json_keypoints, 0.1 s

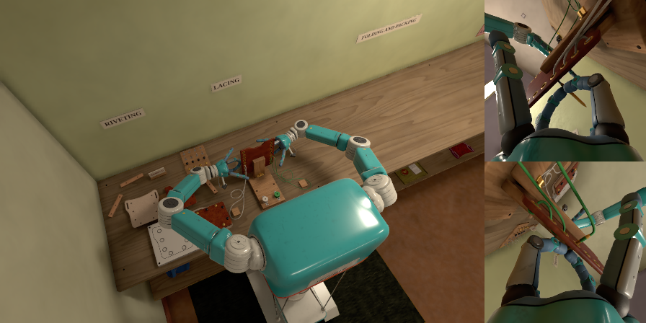R 495 -56 145, -20 97 -14, -2 14 99, 0, tips 0 -6 111, 90 0 113, 0 7 112, -90 0 114. L 499 85 146, 0 -99 -15, -1 15 -99, 0, tips 0 6 111, 91 0 113, 0 -6 111, -92 0 112. Base. Camera -244 330 1379, 51 -17 -84, -40 -92 -5
{"right": {"points": [519.4, -172.6, 161.5, 495.0, -57.8, 134.7, 494.6, -55.0, 154.5], "thumb": [0.0, -5.8, 111.2], "index": [89.8, 0.0, 113.4], "middle": [0.0, 7.0, 111.6], "ring": [-90.3, 0.0, 113.5]}, "left": {"points": [498.9, 203.4, 163.8, 499.0, 86.2, 136.2, 499.2, 83.3, 156.0], "thumb": [0.0, 6.4, 111.0], "index": [90.7, 0.0, 113.3], "middle": [0.0, -6.5, 111.5], "ring": [-91.9, 0.0, 112.4]}, "base": [0.0, 0.0, 0.000]}

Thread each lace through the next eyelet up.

{"right": {"points": [519.4, -172.4, 161.5, 495.0, -57.6, 134.7, 494.6, -54.8, 154.5], "thumb": [0.0, -3.7, 109.8], "index": [89.9, 0.0, 113.3], "middle": [0.0, 4.3, 110.2], "ring": [-90.2, 0.0, 113.6]}, "left": {"points": [498.9, 203.5, 163.8, 499.0, 86.3, 136.0, 499.1, 83.3, 156.2], "thumb": [0.0, 5.1, 110.2], "index": [93.0, 0.0, 111.3], "middle": [0.0, -3.8, 109.5], "ring": [-92.1, 0.0, 112.2]}, "base": [0.2, 0.0, 0.000]}
